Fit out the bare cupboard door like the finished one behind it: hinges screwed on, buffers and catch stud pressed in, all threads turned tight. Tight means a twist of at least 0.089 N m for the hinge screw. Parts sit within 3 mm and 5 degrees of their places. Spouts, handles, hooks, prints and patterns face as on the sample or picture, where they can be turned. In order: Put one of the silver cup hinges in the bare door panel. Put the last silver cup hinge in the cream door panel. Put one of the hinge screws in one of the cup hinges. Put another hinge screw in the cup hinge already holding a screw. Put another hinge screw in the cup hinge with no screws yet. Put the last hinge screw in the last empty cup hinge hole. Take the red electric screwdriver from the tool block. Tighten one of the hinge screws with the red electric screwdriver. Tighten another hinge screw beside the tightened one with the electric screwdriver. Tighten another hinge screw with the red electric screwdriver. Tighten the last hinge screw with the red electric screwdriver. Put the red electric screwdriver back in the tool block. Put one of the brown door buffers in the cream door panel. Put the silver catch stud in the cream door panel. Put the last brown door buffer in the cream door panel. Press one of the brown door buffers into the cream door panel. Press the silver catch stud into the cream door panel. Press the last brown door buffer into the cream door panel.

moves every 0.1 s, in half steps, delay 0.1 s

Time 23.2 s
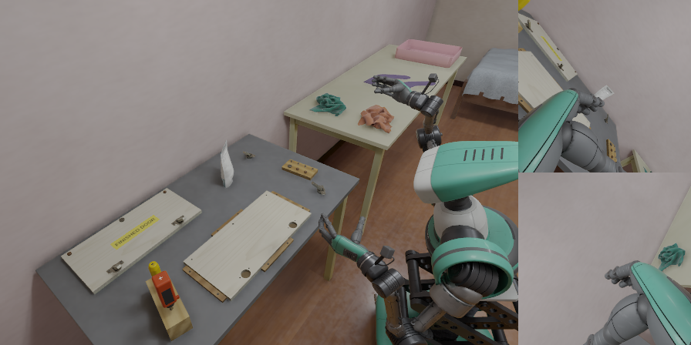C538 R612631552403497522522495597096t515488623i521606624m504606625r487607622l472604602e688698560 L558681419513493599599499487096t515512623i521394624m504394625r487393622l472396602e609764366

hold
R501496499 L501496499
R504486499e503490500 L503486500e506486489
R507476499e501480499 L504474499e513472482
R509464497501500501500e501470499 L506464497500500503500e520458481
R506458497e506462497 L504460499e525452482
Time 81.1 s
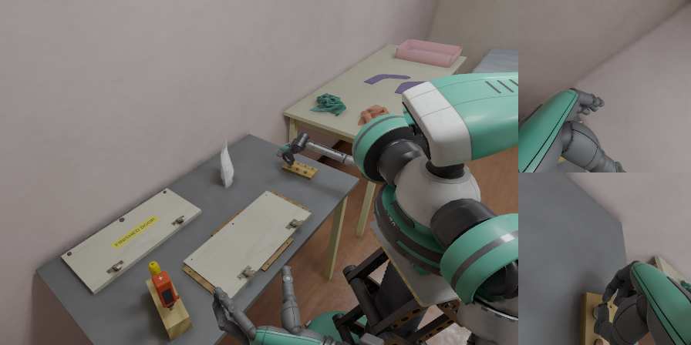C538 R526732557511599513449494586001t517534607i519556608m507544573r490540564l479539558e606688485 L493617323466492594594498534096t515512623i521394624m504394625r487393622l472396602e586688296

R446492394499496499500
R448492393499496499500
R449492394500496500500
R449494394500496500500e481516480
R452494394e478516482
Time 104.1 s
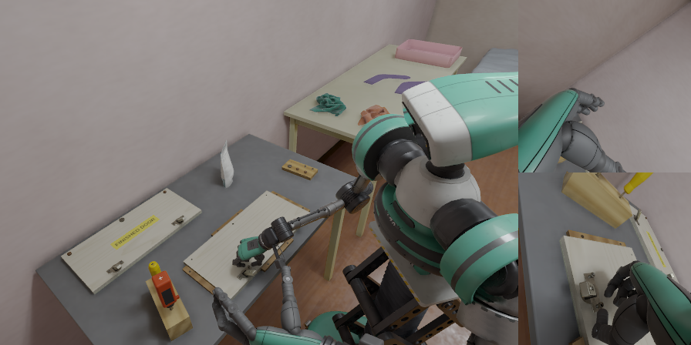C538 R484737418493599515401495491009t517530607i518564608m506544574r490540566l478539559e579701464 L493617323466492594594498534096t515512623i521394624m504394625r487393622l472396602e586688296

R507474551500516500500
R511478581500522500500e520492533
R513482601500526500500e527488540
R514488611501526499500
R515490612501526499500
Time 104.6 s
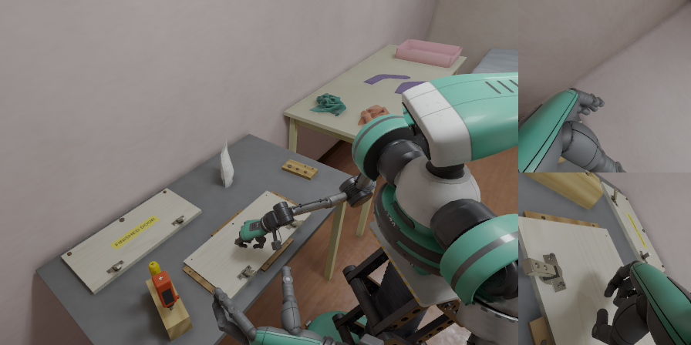C538 R486732439496599515401495510009t517530607i518564608m506544574r490540566l478539559e585698471 L493617323466492594594498534096t515512623i521394624m504394625r487393622l472396602e586688296

R518492612500526500500
R523492611500526500500
R525492611503528500500
R528492611503528500500
R534494608500528500500
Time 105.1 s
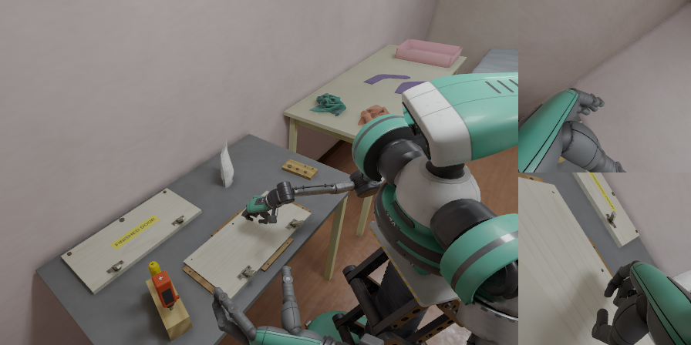C538 R492729468500599516406495533009t517530607i518564608m506544574r490540566l478539559e596694478 L493617323466492594594498534096t515512623i521394624m504394625r487393622l472396602e586688296

R538494607500528500500e539482518
R541496604501528499500
R544496604501528499500
R548496603501528499500
R552496602501528499500
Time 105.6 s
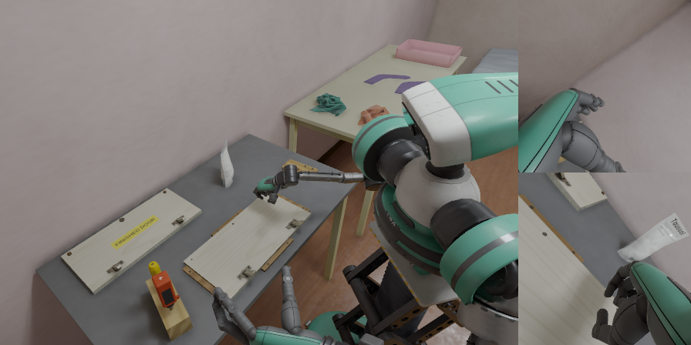C538 R503728496504599515417495556009t517530607i518564608m506544574r490540566l478539559e606690481 L493617323466492594594498534096t515512623i521394624m504394625r487393622l472396602e586688296

R557496598501528499500
R561498596501528501500e537484498
R564498594501528501500
R568498592501528499500
R573500588501528499500
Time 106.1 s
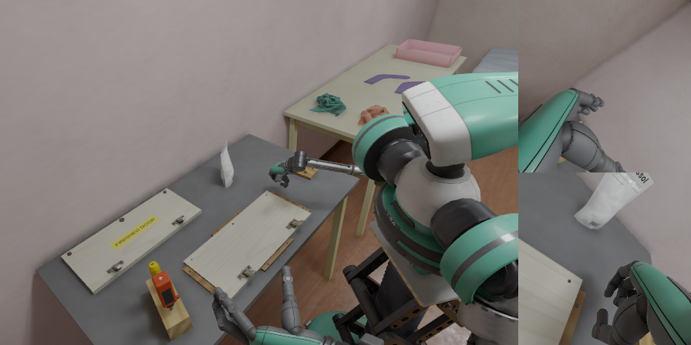C538 R520728521508599514434495575009t517530607i518564608m506544574r490540566l478539559e616687480 L493617323466492594594498534096t515512623i521394624m504394625r487393622l472396602e586688296

R574500584501526499500
R577502581500526500500
R581502580500528500500e527486494
R586502576501528499500e527486494
R586502573501526499500e526488492
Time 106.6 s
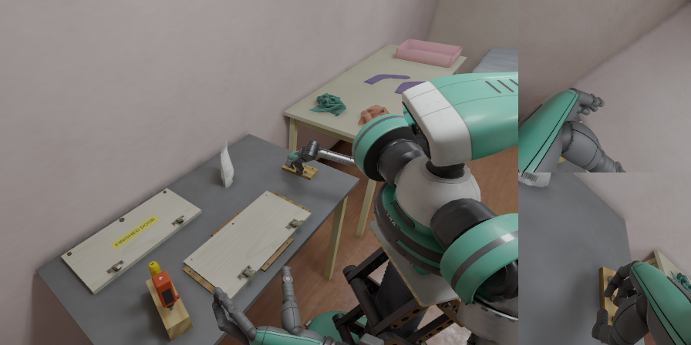C538 R540728542511599512454495589009t517530607i518564608m506544574r490540566l478539559e623684478 L493617323466492594594498534096t515512623i521394624m504394625r487393622l472396602e586688296

R587508569501526499500e521492491
R585512566500526500500
R568520551500524500500
R542528532501518499500
R519526515501512499500
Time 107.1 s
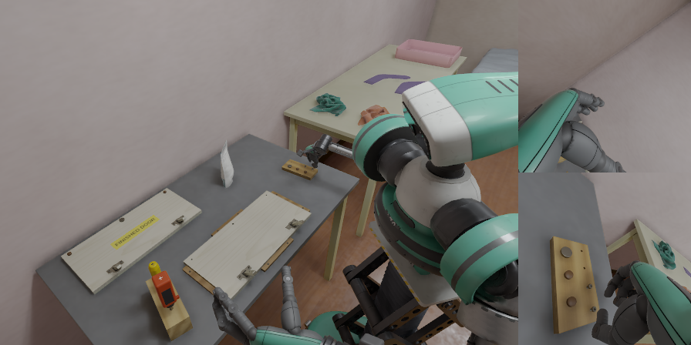C538 R559732557514599509474495596009t517530607i518564608m506544574r490540566l478539559e626683476 L494617323466492594594498534096t515512623i521394624m504394625r487393622l472396602e586688296

hold
hold
hold
hold
R499510499
R499522499
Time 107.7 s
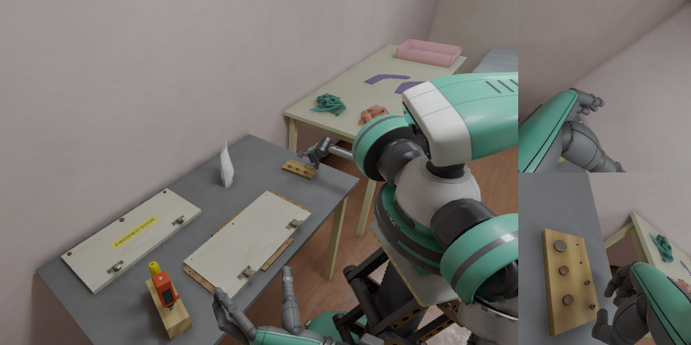C538 R560734557514599509476495597009t517530607i518564608m506544574r490540566l478539559e625684475 L493617323466492594594498534096t515512623i521394624m504394625r487393622l472396602e586688296

R499524499
R499520499501500501500
R499516499
R500516500
hold
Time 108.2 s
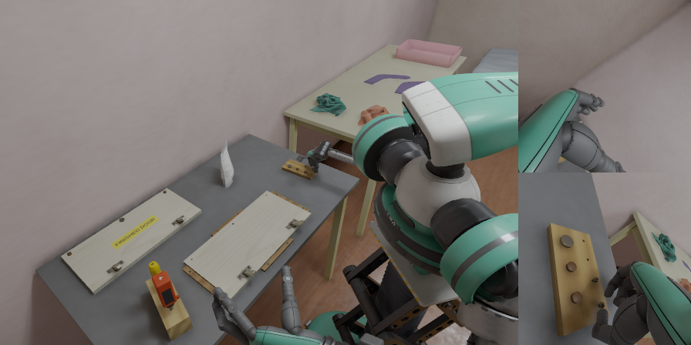C538 R559740557514599509476494597009t517530607i518564608m506544574r490540566l478539559e624686474 L493617323466492594594498534096t515512623i521394624m504394625r487393622l472396602e586688296

hold
hold
Rt500503500i500497500
R501500499t500505500i500495500
hold
Ri501495500
